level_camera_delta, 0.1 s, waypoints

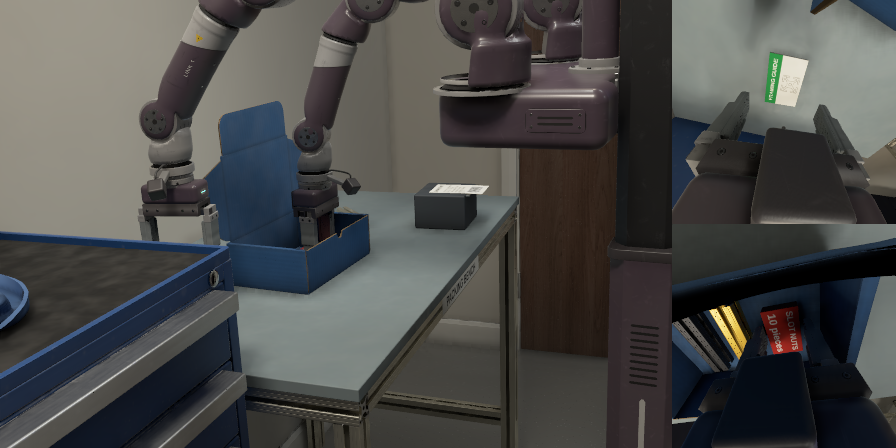R -61 464 1546, -1 100 0, 46 0 89, 54. L -270 384 1276, 1 100 0, 96 -1 -27, 94. Base. Camera 1266, -2 26 97, 100 6 0

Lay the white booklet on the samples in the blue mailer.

R501500500500499500500 L500501501500500500500 B500500500
